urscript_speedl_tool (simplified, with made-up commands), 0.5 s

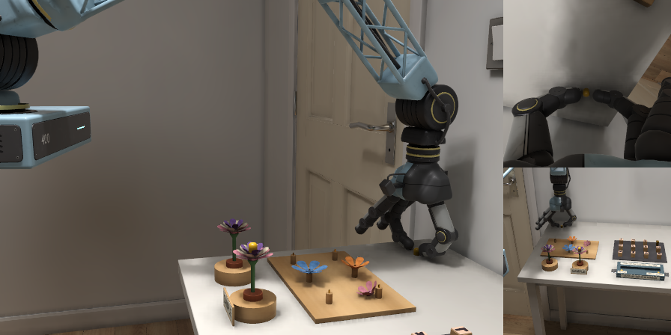R 317 320 917, 0 100 3, -49 -3 87, 18, tips 0 -22 158, 30 125 157, 0 20 161, -30 124 157. Camera 329, 0 17 99, 100 0 0

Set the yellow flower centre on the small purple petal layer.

speedl(in_tool([-0.001, 0.001, 0.001, 0.00, 0.03, 0.00]), a=5)
rq_move(226)
set_thumb([0.000, 0.002, -0.001])
set_index([0.000, 0.000, 0.000])
set_middle([0.000, 0.000, 0.000])
set_ring([0.000, 0.000, 0.000])
